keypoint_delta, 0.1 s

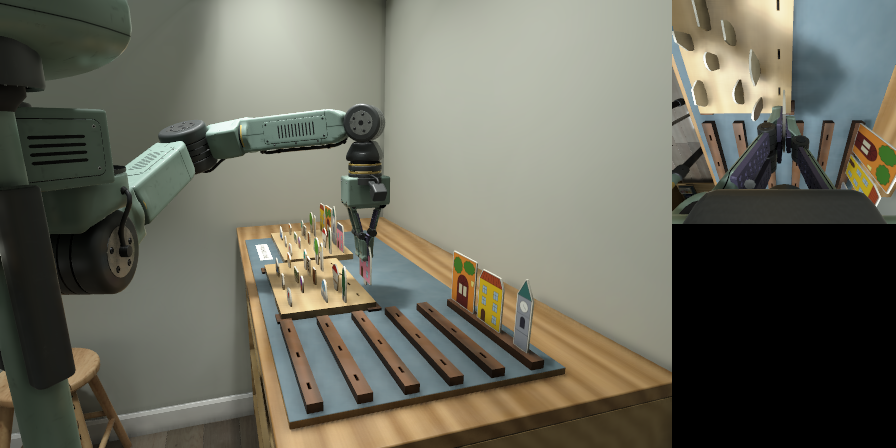R 55 239 790, 1 100 0, 97 0 26, 2. Base. Camera 369, 0 23 97, 100 1 0

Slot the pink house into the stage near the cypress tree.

R488511516504500501495500499 B500500500
